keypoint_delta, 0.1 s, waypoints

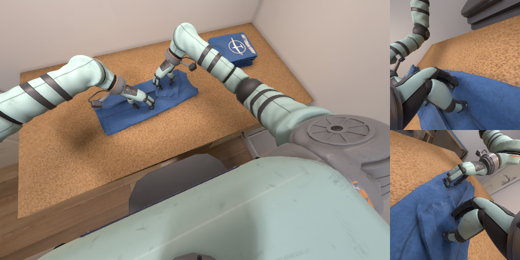R -100 482 384, -1 100 -1, -90 -1 -43, 35, tips 13 16 104, 18 63 105, 3 63 105. L -180 485 273, 1 100 0, -100 1 -3, 37, tips 13 -14 105, 18 -64 105, 4 -64 105. Base. Camera 1303, 6 94 34, 100 -6 0

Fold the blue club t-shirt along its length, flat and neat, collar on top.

R500475500496500498504500502t500499500i501499500m500500500 L500475500496500500504500500t500500500i499500500m500500500 B500501500
